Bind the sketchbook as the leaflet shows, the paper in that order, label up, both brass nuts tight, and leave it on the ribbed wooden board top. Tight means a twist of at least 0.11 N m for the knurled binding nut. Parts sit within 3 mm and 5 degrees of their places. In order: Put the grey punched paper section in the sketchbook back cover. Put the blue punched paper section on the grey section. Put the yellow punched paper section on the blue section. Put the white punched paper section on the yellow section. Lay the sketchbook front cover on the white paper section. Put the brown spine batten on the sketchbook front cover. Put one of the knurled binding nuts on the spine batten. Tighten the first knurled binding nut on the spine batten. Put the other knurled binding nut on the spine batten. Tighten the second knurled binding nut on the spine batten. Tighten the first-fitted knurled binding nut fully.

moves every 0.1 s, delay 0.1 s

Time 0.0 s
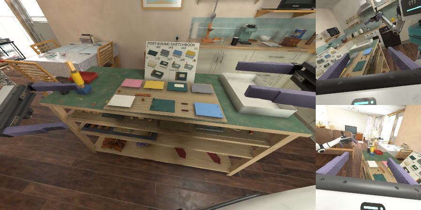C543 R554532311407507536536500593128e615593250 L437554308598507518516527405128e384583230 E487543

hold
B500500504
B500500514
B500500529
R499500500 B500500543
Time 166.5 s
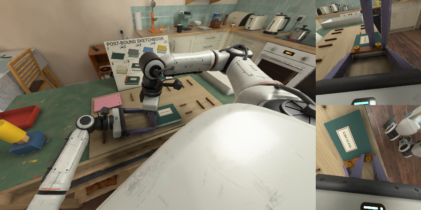C546 R497602320500600500487499401027e569540343 L493607328590530533534500406110e433590231 E455546

hold
hold
hold
R500501500500504500500
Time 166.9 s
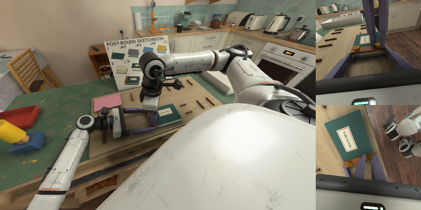C546 R497602321500600500487500401017e569540343 L493607328590530533534500406110e433590231 E455546

R500501500500523500500
R500501500500542500500
R500501500500551500500
R500502500500553500500
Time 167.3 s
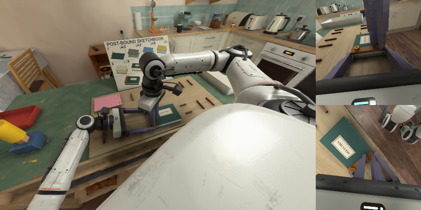C546 R497602321500600500447500415017e569541343 L493607328590530533534500406110e433590231 E455546

R500502500500554500500
R500502500500550500500e499498500
R500502500500531500500
hold
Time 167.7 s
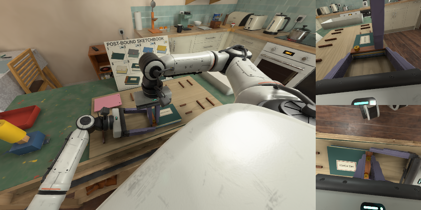C546 R497602321500600500403500474017e568541343 L493608328590530533534500406110e433590231 E455546

hold
R500502500499500500500
hold
hold
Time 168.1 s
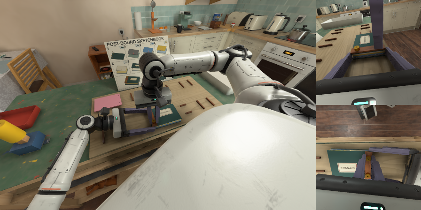C546 R497602321500600500402500478017e568541343 L493608328590530533534500406110e433590231 E455546

R500502500500521500500
R500502500500542500500
R500502500500550500500
R500502500500551500500
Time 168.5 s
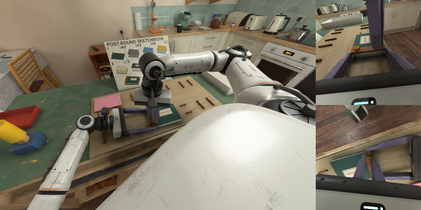C546 R497602321500600500402500519017e568541343 L493608328590530533534500406110e433590231 E455546

R500502500499550500500e501498500
R500502500499550500500
R500502500500551500500
R500502500500551500500
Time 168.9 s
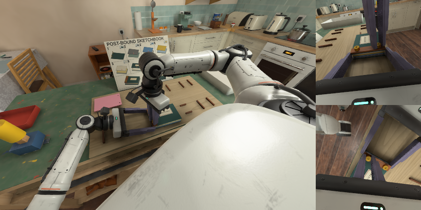C546 R497602321500600500443500582017e568541343 L493607328590530533534500406110e433590231 E455546

R500502500500551500500
R500502500500551500500
R500502500500551500500e499499500
R501502500500550500500
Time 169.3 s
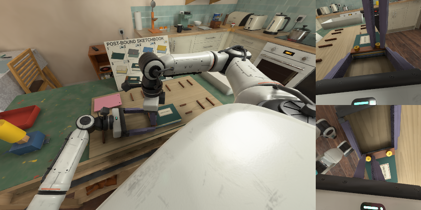C546 R497602321500600500517500599017e568541343 L493607328590530533534501406110e433590231 E455546

R501502500499550500500
R500502500499550500500
R500502500500548500500
R500502500500545500500e500497500
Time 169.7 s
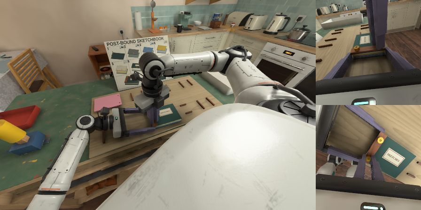C546 R497602321500600500580500560016e568541343 L493607328590530533534501406110e433590231 E455546

R500502500500542500500
R500502500500540499500
R500502500499536500500
R500502500499533500500
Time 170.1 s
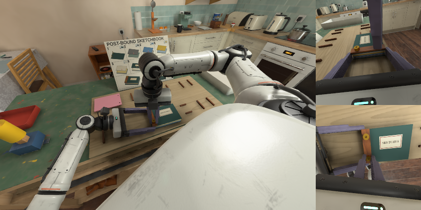C546 R497602321500600500600500502016e568541343 L493607328590530533534501406110e433590231 E455546

R500502500500527500500
R500502500500520500500
R500502500500513500500 L500500500499499500500
R500502500500507500500
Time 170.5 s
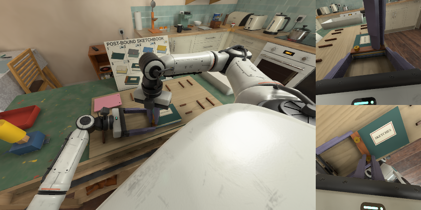C546 R497602321500600500594500466016e568541343 L493607328590530533534501406110e433590231 E455546

hold
hold
R500502500500514500500
R500502500500527500500
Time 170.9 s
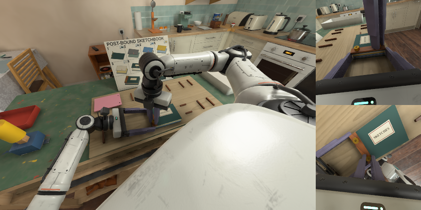C546 R497602321500600500592500460016e568541343 L493607328589530533534501406110e433590231 E455546

R500502500500530500500
R500502500500527500500
R500502500500518500500
R500502500500508500500
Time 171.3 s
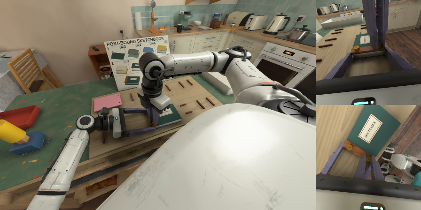C546 R497602320500600500568500426016e568542343 L493607328589531533534501406110e433590231 E455546

R500502500500503500500
hold
hold
R500501500
R500500500500500500513
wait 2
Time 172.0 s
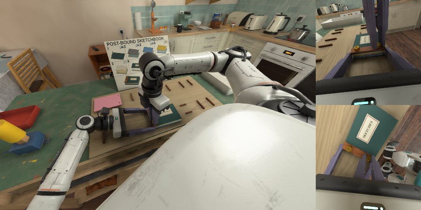C546 R497602320500600500564500423016e568542343 L493607328589531533534501406110e433590231 E455546

hold
hold
hold
R500498500
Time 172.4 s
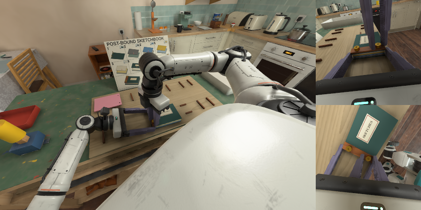C546 R497602320500600500564500423029e568542343 L493607328589531533535500406110e433590231 E455546

R500491500500499500500
R500484501500497500500e500490501
R498488504500490500500
R497496508500480500500
